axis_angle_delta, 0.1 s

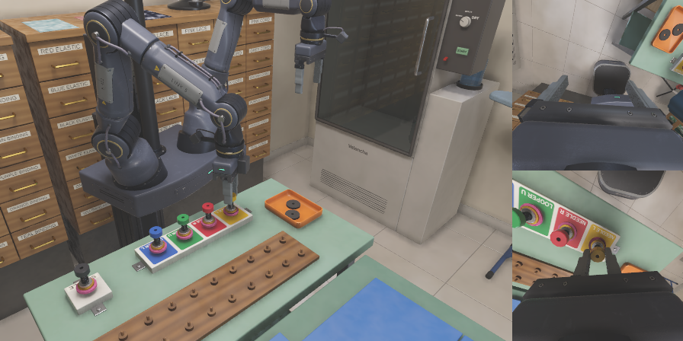R 438 -179 76, 0 0 -100, -28 96 0, 27. L 442 213 260, 0 0 -100, 0 -100 0, 110. Base. Camera 928 -832 624, -46 73 -50, 84 54 1

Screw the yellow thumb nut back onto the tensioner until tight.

right position: 0.1 0.0 -0.1; rotation: -0.01 -0.01 -1.00 26.7; gripper: 0.0
left position: 0.0 0.0 0.0; rotation: 0.74 -0.67 -0.01 0.1
base: 0.0 0.0 0.0
